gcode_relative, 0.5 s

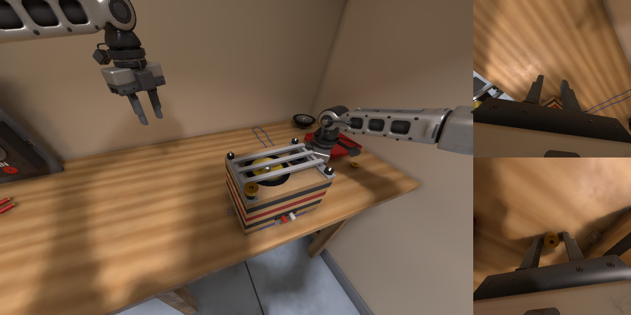R 531 -269 897, 0 1 -100, -91 41 0, 43. L 520 229 1115, 0 0 -100, 83 -56 0, 34. Base. Head 0 40. Camera 125 0 1304, 77 0 -64, 0 -100 0

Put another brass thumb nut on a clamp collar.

T1 G91 G1 X0.1 Y0.2 Z12.8 A0.0 B0.0 C0.0 S0.0
